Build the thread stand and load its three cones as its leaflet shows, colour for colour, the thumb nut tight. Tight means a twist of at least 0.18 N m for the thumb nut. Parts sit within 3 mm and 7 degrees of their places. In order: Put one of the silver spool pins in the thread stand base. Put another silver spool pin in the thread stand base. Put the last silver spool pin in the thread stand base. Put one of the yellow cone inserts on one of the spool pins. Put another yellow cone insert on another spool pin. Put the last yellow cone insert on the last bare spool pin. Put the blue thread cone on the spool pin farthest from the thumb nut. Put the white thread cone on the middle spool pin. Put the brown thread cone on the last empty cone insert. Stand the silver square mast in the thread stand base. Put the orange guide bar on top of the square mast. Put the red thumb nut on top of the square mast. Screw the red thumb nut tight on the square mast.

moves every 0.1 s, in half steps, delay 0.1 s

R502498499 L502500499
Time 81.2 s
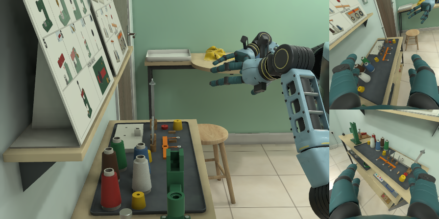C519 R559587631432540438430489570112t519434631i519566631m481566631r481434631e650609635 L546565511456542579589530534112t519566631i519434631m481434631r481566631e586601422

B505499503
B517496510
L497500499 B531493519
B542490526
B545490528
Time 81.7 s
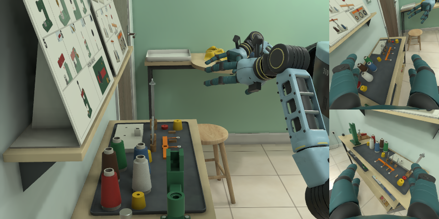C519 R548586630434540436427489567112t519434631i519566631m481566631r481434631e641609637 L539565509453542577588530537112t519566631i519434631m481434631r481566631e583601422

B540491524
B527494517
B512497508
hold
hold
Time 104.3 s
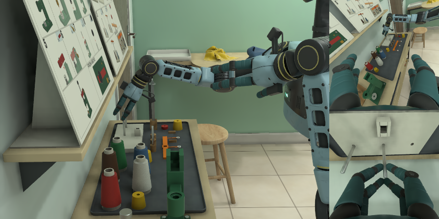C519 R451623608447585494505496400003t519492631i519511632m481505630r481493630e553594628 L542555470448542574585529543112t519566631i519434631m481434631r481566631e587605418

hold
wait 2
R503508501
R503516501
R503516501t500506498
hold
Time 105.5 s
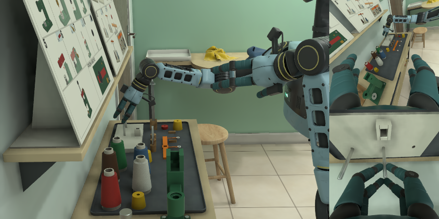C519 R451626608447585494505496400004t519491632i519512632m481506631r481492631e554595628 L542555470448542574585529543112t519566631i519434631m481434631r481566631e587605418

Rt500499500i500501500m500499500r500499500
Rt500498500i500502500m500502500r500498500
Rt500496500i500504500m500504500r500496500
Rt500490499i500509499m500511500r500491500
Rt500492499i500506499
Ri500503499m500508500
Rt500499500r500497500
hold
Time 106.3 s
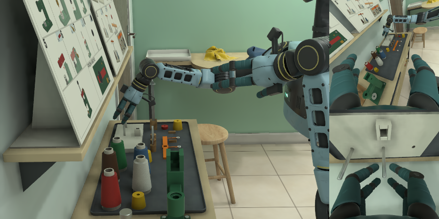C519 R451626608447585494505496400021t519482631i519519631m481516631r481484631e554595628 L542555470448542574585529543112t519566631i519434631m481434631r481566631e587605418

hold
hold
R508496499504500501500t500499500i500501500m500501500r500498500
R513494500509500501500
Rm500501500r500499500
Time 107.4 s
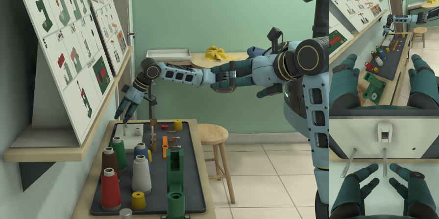C519 R453625608447585498505500400023t519481631i519519631m481519631r481481631e554595629 L542555470448542574585529543112t519566631i519434631m481434631r481566631e587605418

Rt500505500i500495500m500495500r500505500
Rt500505500i500494500m500495500r500505500
Rt500505500i500495500m500495500r500505500
Rt500505500i500495500m500495500r500505500
Rt500505500i500494500m500495500r500505500
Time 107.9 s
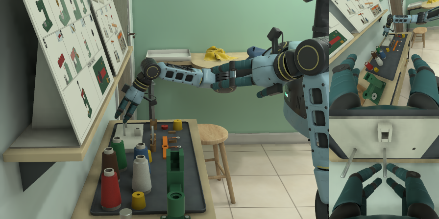C519 R453625608447585498505500400007t519488631i519512631m481512631r481488631e554595629 L542555470448542574585529543112t519566631i519434631m481434631r481566631e587605418

Rt500505500i500494500m500495500r500505500
Rt500505500i500495500m500495500r500505500
Rt500503498i500495498m500496498r500504498
Rt500507497i500490496m500490496r500509496
Ri500490495r500510496
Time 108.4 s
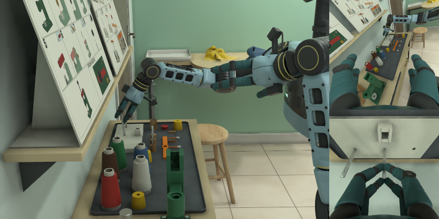C519 R453625608447585498505500400000t519494631i519507632m481507632r481493631e554595629 L542555470448542574585529543112t519566631i519434631m481434631r481566631e587605418

hold
hold
hold
R497496499m500491496
R492496496
R492500496
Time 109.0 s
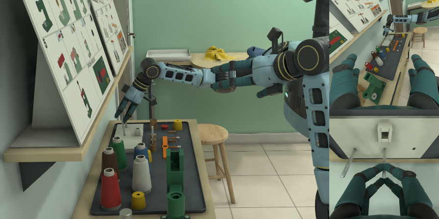C519 R453625608447585498505500400000t519495631i519506631m481506631r481494631e554595629 L542555470448542574585529543112t519566631i519434631m481434631r481566631e587605418

R495506498t500505498i500491497m500492497r500507497
Ri500493497m500493497r500506497
Ri500492497m500492497r500507497
Rt500505498i500491496m500491496r500508496
Rr500509496
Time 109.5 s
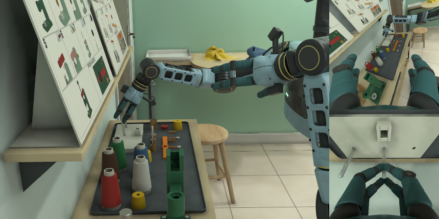C519 R452626607447585498505500400000t519495631i519506632m481506631r481494631e553595627 L542555470448542574585530543112t519566631i519434631m481434631r481566631e587605418

Rt500506498
hold
Rt500505498r500508496
Rt500501498i500496497m500496497r500504497
Rt499493499i500505499m500505499r500495499
Rt499487500i500511500m500511500r500489500
Rt499487501i500513500m500511500r500489500
Rr500492501
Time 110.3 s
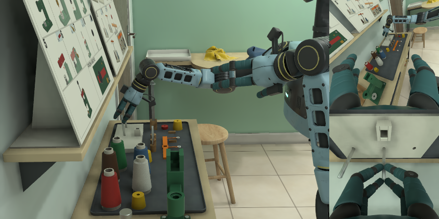C519 R451626607447585498505500400010t518486631i519512631m481512631r481488631e553595627 L542555470448542574585529543112t519566631i519434631m481434631r481566631e587605418

Rt500497500i500504500m500504500
hold
Rt500501500r500499500
hold
hold
R509478501t500499500i500501500m500501500r500499500
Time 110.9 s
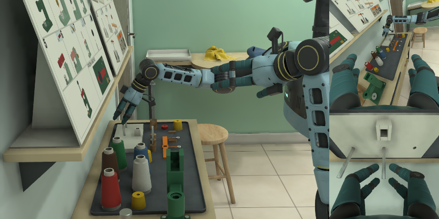C519 R451626607447585498505500400020t518482631i519518631m481518631r481482631e553595627 L542555470448542574585529543112t519566631i519434631m481434631r481566631e587605418

R516458498
R531438491m500501500
R546432479
R566450454
R582474434
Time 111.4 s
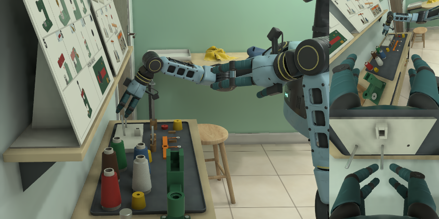C519 R457616605447585498504500400022t518481631i519519631m481519631r481481631e555593631 L542555470448542574585529543112t519566631i519434631m481434631r481566631e587605418

R595496416
R599504410
R601506410
R596504414
R583508425499500498500
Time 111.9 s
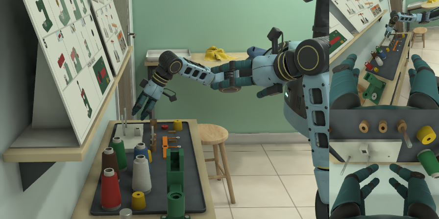C519 R473616590446584498504501400022t518481631i519519631m481519631r481481631e560597633 L542555470448542574586529543112t519566631i519434631m481434631r481566631e587605418

R565514440
R541514460
R522510479
hold
hold
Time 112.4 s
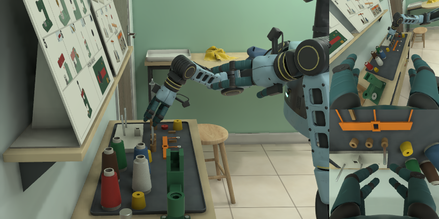C519 R483618581447585498504501400022t518481631i519519631m481519631r481481631e562600633 L542555470448542574585529543112t519566631i519434631m481434631r481566631e587605418

hold
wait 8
R498514501
R494530502
R492540501
R490540502
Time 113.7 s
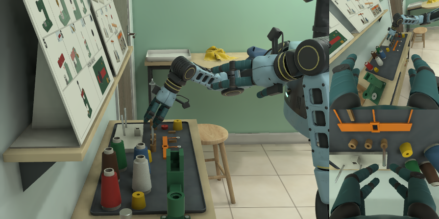C519 R483620580447585498504500400022t518481631i519519631m481519631r481481631e562600633 L542555470448542574585529543112t519566631i519434631m481434631r481566631e587605418

R492534501
R494528500
hold
hold
hold
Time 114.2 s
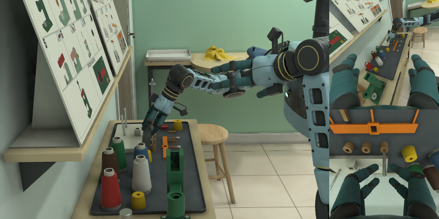C519 R481626580447585498504500400022t518481631i519519631m481519631r481481631e563602632 L542555470448542574585529543112t519566631i519434631m481434631r481566631e587605418

hold
hold
Rt500505500i500496500m500495500r500505500
hold
Rt500505500i500496500m500495500r500505500
Rt500505500i500496500m500495500r500505500
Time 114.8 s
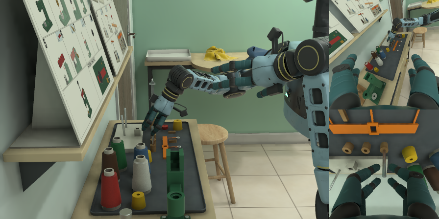C519 R481627580447585498504500400015t518485631i519516631m481515631r481485631e563602632 L542555470448542574585529543112t519566631i519434631m481434631r481566631e587605418

Rt500505500i500496500m500495500r500505500
Rt500505500i500496500m500495500r500505500
Rt500505500i500496500m500495500r500505500
Rt501500500i500500501m500495500r500505500
Rt500499500m500495500r500505500
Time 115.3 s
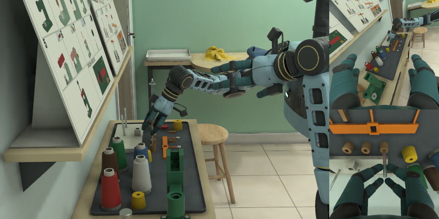C519 R481627580447585498504500400005t518491631i519513631m481508631r481492631e563602632 L542555470448542574585529543112t519566631i519434631m481434631r481566631e587605418

Rt500504498i500494497m500496498r500504498
Rt500507497i500490496m500493496r500507496
Rt500507498i500490496m500493496r500508496
hold
hold
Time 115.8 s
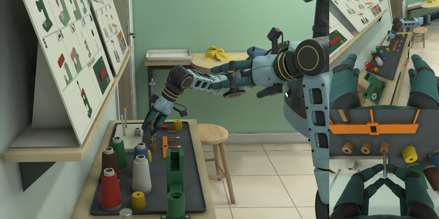C519 R481627580447585498504500400004t518492631i519512631m481506630r481494631e563602632 L542555470448542574585529543112t519566631i519434631m481434631r481566631e587605418

hold
R503486501
R503474501
R503462501
R500458500
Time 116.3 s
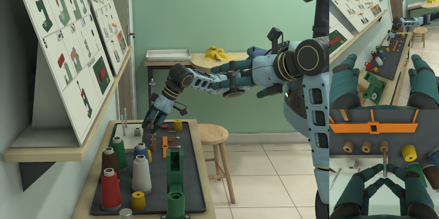C519 R481624580447585498504500400003t518492631i519512631m481506630r481494631e562601632 L542555470448542574585529543112t519566631i519434631m481434631r481566631e587605418

R490454502
R474456505
R442470515499502503500
R408488523
R384502527
